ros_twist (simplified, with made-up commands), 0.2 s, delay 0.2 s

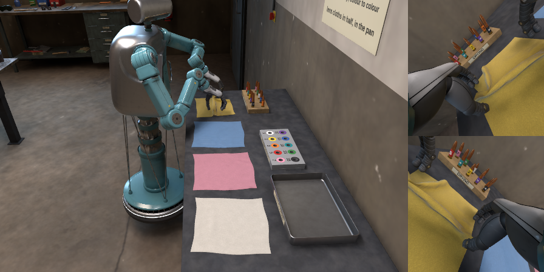R 401 -105 45, 0 0 -100, 100 0 0, 55, tips 15 12 125, 21 82 125, 4 82 125. L 402 86 47, -1 0 -100, -100 -1 1, 55, tips 15 -12 124, 21 -82 125, 4 -82 125. Base. Camera 322 -1702 846, 1 85 -52, 100 -2 -3

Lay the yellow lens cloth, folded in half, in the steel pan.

right_twist: {linear: {x: 0.007, y: 0.009, z: -0.029}, angular: {x: 0.00, y: 0.00, z: 0.00}}
right_gripper: {position: 0.055}
right_thumb: {thumb_x: 0.000, thumb_y: 0.000, thumb_z: 0.000}
right_index: {index_x: 0.000, index_y: 0.000, index_z: 0.000}
right_middle: {middle_x: 0.000, middle_y: 0.000, middle_z: 0.000}
left_twist: {linear: {x: -0.011, y: -0.002, z: -0.024}, angular: {x: -0.04, y: -0.12, z: 0.00}}
left_gripper: {position: 0.055}
left_thumb: {thumb_x: 0.000, thumb_y: 0.000, thumb_z: 0.000}
left_index: {index_x: 0.000, index_y: 0.000, index_z: 0.000}
left_middle: {middle_x: 0.000, middle_y: 0.000, middle_z: 0.000}
cmd_vel: {linear: {x: 0.000, y: 0.000}, angular: {z: 0.00}}
